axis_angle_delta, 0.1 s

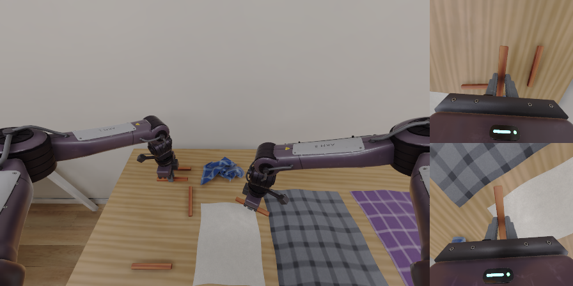R 418 -148 898, 0 0 -100, -88 47 0, 15. L 537 195 913, 0 0 -100, 100 -1 0, 16. Base. Head 0 45. Camera 139 0 1535, 70 0 -71, 0 -100 0

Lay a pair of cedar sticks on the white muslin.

right position: -2.2 3.0 -0.4; rotation: 0.00 0.00 1.00 8.9; gripper: 1.1
left position: -1.7 0.3 0.0; rotation: 0.08 0.99 0.10 0.1; gripper: 1.1
base: 0.0 0.0 0.0
head: 0.1 0.0
